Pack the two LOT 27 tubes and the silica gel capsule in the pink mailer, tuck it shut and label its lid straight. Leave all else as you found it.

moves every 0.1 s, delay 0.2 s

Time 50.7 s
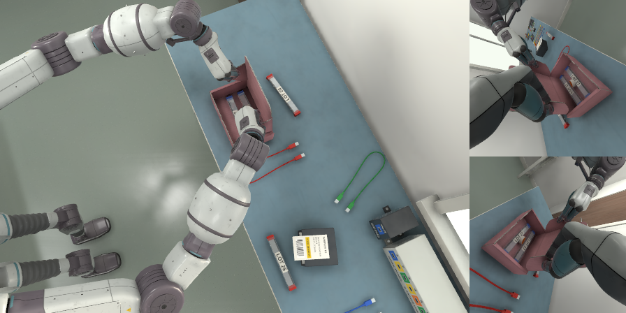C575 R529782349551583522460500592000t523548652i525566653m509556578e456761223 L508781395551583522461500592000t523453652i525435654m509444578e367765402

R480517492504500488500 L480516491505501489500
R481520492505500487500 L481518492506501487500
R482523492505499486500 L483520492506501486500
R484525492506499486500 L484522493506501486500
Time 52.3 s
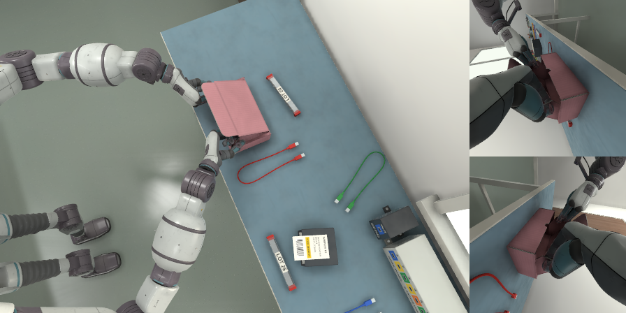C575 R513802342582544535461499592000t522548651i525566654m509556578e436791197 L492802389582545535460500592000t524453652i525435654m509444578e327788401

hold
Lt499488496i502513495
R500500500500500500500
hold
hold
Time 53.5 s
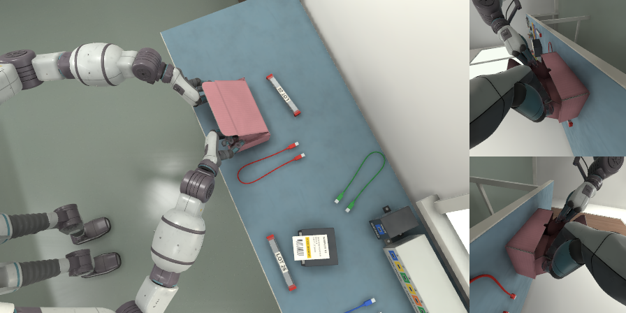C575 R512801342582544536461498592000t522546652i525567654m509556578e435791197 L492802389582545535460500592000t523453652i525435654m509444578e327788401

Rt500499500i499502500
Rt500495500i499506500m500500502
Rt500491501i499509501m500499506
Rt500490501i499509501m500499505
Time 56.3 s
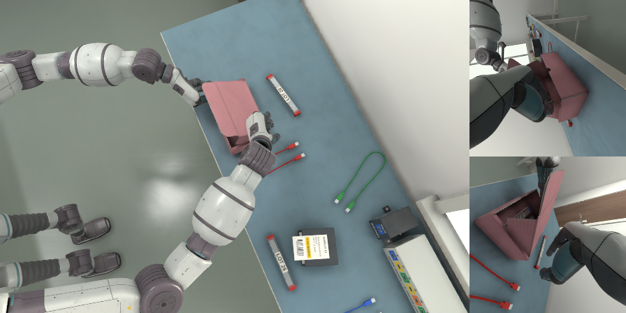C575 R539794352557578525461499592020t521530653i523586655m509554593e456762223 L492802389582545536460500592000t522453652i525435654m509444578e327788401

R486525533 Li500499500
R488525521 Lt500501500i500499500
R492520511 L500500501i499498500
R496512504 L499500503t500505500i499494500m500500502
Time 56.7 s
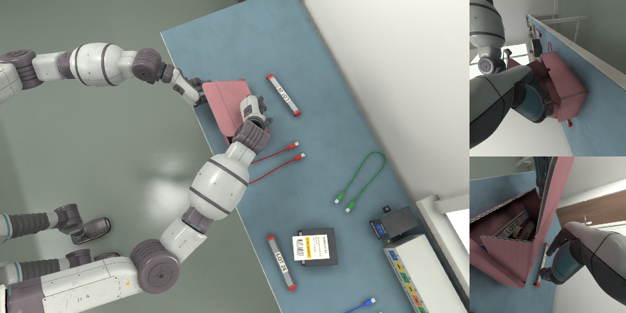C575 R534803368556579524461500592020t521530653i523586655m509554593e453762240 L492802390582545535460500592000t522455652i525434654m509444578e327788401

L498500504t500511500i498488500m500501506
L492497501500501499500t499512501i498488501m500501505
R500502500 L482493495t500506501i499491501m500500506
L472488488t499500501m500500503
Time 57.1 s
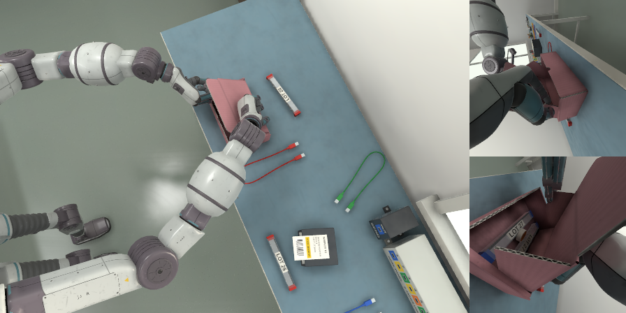C575 R533807370556579524461500592020t521530653i523586655m509554593e451764243 L492802390582545535460500592007t522463652i524426654m509445582e327787401

L467484482i500499500m499501508
L466480478499499500500t500494500i500504500m499501507
L468476475496497500500t500493500e474504497
L476476475490492501500i500504500e485518484
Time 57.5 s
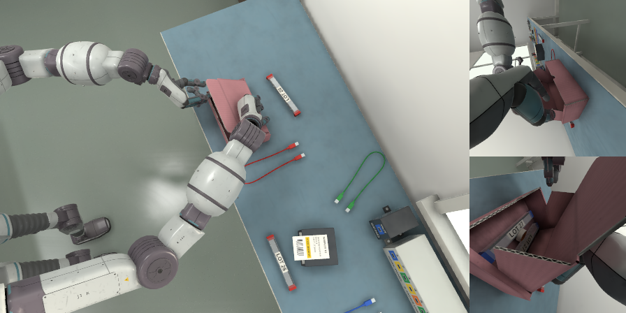C575 R533807370556579524461500592020t521530653i523586655m509554593e451764243 L481797385582544535461500592012t521466653i523419655m509446589e318786404

L489478478483486502500t500495500i501505500m500500501e501534469
Rt501500501 L499480482478481503500t500499500i500501500e515543458
L503481484477480503500t500495498i501506498m500500499e524545451
L503481485477479503500t500499500i500501500m501500500e528542448
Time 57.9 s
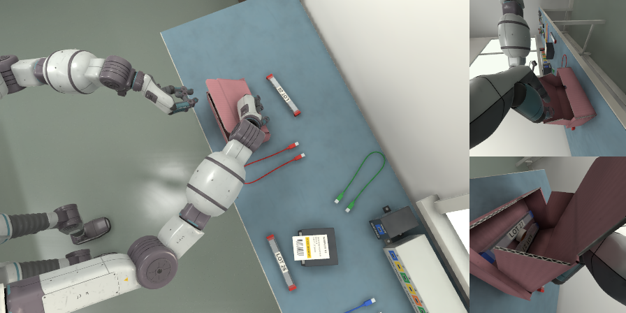C575 R533807370556579524461500592020t521530653i523586655m509554593e451764243 L472788376577552538449514585003t522458653i524425655m508446593e311792398

L503481485476479503500t500496499i500503499e533537447
L505481486476479503500t501494499i501506499m500500497e538531447
L507482486476479503500t500500501i500500501m500500501e542526447
Rt500501499 L511483487477479503500t500499501i500500501e547520448
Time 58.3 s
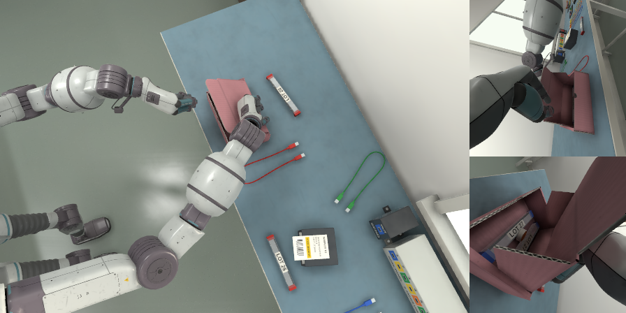C575 R533807370556579524461500592021t522529654i523586655m509554593e451764243 L472781370563568537427536559000t522456653i524428654m509446592e321808379

L516482488477479503500t499499501i500500501m500500502e553514449
L520483489477479504500t499496500i500504500e554505456
L521484489477480504500t499495500e549496473
L521484490477480503500t500496500i500504500e542489491
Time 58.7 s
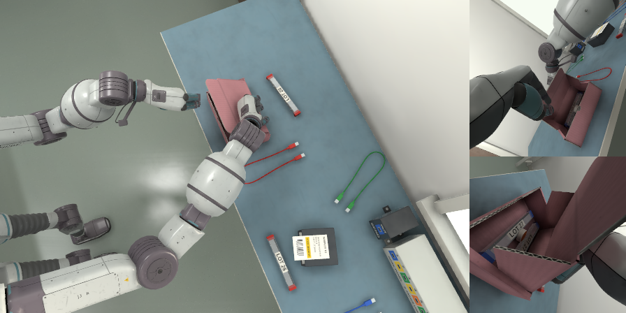C575 R533807370556579524461500592020t522530653i523586655m509554593e451764243 L476775365550582528414546522000t522453653i524430655m509446593e339816359

Rt500499500 L521485490477480503500t501497499i501503499e537484507
Re502497498 L516487493482484502500t502489496i502511496m500500497e527484511
L508493496t501490497i502510497m500501496e513490508
Lt500496499i500503499e503497503
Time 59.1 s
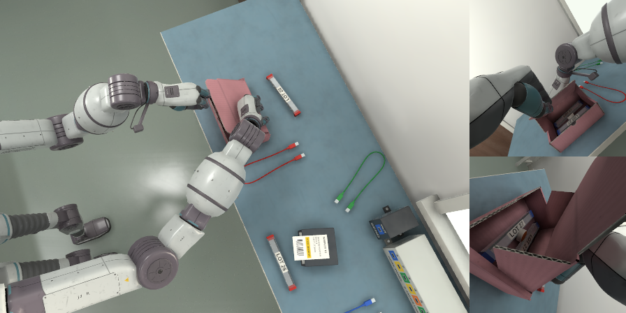C575 R533807370556579524461500592020t522530653i523586655m509554593e451764243 L484769360541591512411542483000t521450653i525433655m509446593e356813353

L500501500500500500500t500497499m500500496
L500499501t500497499m500500496
L502500501500500501500i501503499
L511502503499502504500t501497499m500499498
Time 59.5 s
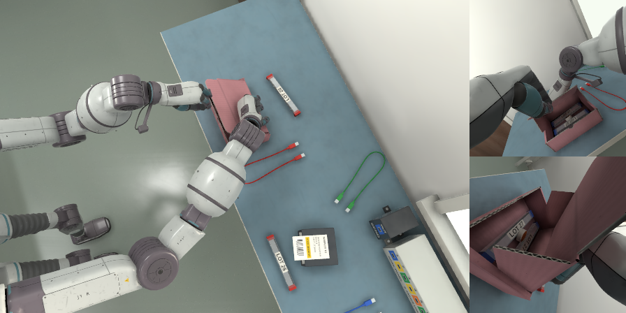C575 R533807370556579524461500592020t522530653i523586655m509554593e451763242 L485768360540591510411541478000t521449653i525433655m509446588e359811355

L519504506499503506500
L517508506
L508513503500500500500t500498499
L497516498501499495500
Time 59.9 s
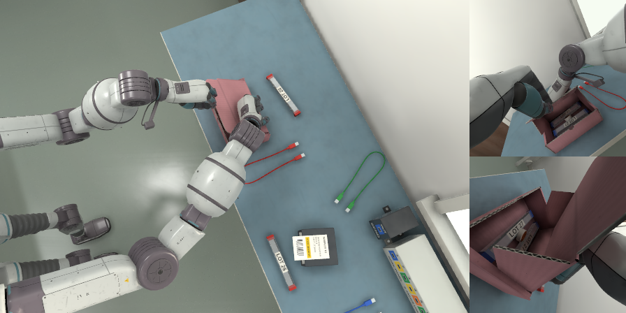C575 R533807370557579524461500592021t522530653i523586655m509554593e451763242 L489769361535593508409535480000t521450653i525433655m509445585e363808356

Rt500500501 L490516496502497490500i500502500
L487518494503496487500
L487518494504496485500
L489518495505495483500e451523481
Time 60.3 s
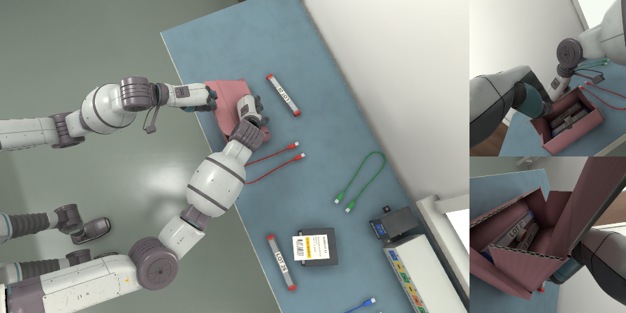C575 R533807370557579524461500592021t521529653i523586655m509554593e451763242 L488775361542590510412543478000t521450653i525433655m509445585e358812354

Rt500500499 L491518496506495481500e449519487
L493519496507495480500e452517480
L495520497507495480500e456515475
L498522498507494481500t501495498i501504498m500500502e462513473
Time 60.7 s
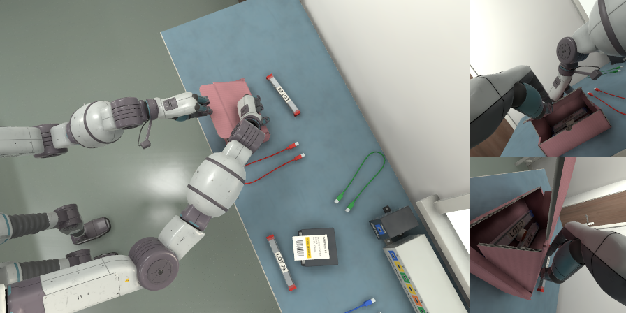C575 R533807370557579524461500592020t522530653i523586655m509554593e451763242 L485781360560577520426564477000t521450653i525434655m509445585e340820347

L501524499507495482500e469510474
L506525502506497485500t501495499m500500503e480508476
L511525505504499489500e492505479
L518525508503500494500i500505499e504503482
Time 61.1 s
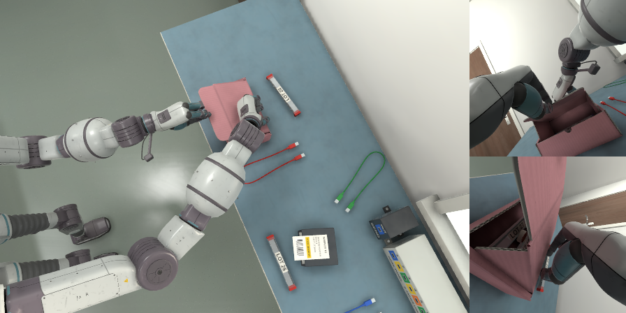C575 R533807370557578524461500592021t521530653i522587655m509554593e451763242 L484787359576558531447582478000t521449652i525434654m509445587e325826338

R499505500499500501500 L522523509
Ri500498500 L524518511500500501500
R499506500t502501501 L523513511498500504500t501493498
L519510509497500506500
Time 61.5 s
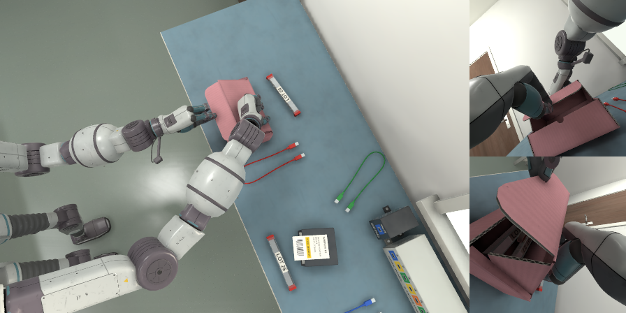C575 R533806370557578524462499592021t520529653i522587655m509554593e451763242 L490795362580551533453586481000t521450653i525436654m509445588e324827331

R499506500499500499500 L514509506497500507500t501492498i501504499
R499507499501500495500i500499499 L507508504498500505500i501505498e505495521
R499508499503500491500t502501500 L502507501499500503500t502490497i501507497m500500499e499497516
R499508499504500489500t502501500 L499506500t502489497i501508497e496498511
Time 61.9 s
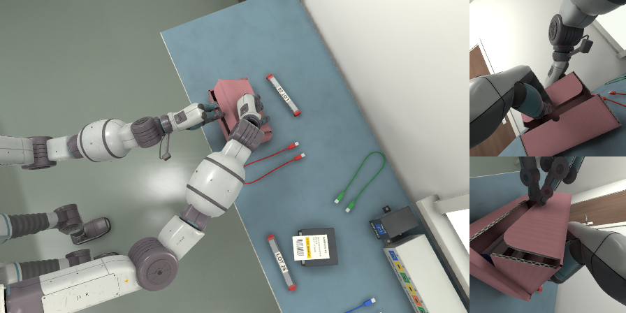C575 R533806370558578524462500592021t521529654i522586655m509554593e451763242 L496799364576558531447582478000t520450653i525435655m509445588e330825337

R499507499504500489500t503500500 L499504500t502488496i501509497e496498508
R499506499504500488500 L498504500t502487496m500500499e496499504
R498507499505500488500i500500501 L498504500t502491497i501506498m500500496e497501500
R498507499506500488500 L499504499t501497499i501500500e497502497
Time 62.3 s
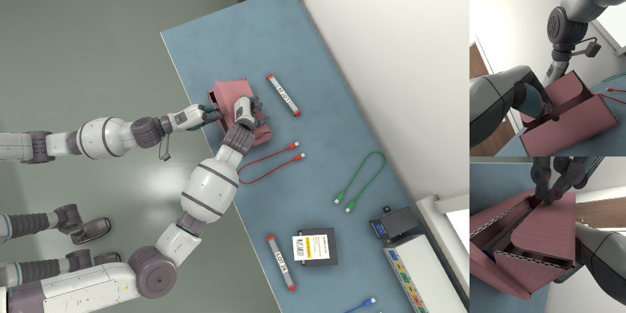C575 R533806370568567528462500592019t522530654i523586654m509554593e450768236 L495801364575559530445581478000t520450653i525436654m509445587e329824342

R498507499505500489500 L499504499e498501496
R499507500504500492500t501500499 L499504500e497501496
L499504500t501496498i500499500m500500501e497501496
L500503500e499501498
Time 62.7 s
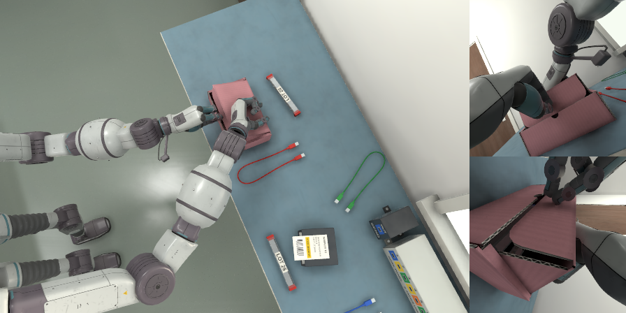C575 R532806370577555531462500592020t522530654i522586655m509554593e448774232 L494802363575559530445581478000t520451654i526436654m509445583e327824342

R501505500t501500500 Lt501497498
Lm500500501
hold
Ri500501499
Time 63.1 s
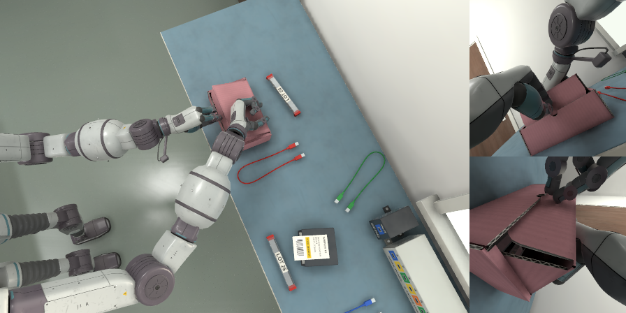C575 R532806370578554532462500592020t522530653i522586655m509554593e447775231 L493803363575559530445581478000t520451653i526436654m509445584e326825341

L495494504499500502500t501498499i500498500m500500501
Rt500500501 L485485507498502506500t501501500i500495501m500500504
L481471514496505510500t500505500i499493501m500500507e491479562
R500504500500500499500t500504500i500496500m500500499 L484462519496508513500i499494501m500500507e499468576
Rt501509498i501491499m500499496 L498463523496510513500
